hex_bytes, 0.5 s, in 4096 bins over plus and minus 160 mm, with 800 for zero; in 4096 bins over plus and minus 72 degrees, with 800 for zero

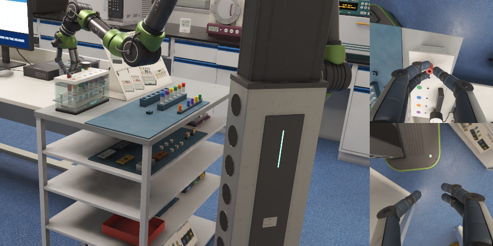R 410 722 1534, 0 100 0, -32 0 95, 39, tips 0 -29 145, 12 28 147, -12 28 147. L -429 408 1689, 5 100 -3, -92 6 39, 3, tips 0 11 146, 12 -10 148, -12 -10 147. Base. Camera 1435, 2 33 94, 100 -7 0

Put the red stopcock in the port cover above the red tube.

800800800800800800AF8800800800800800800800800800800800800800800800E578008658048007A58048007AE802800800800
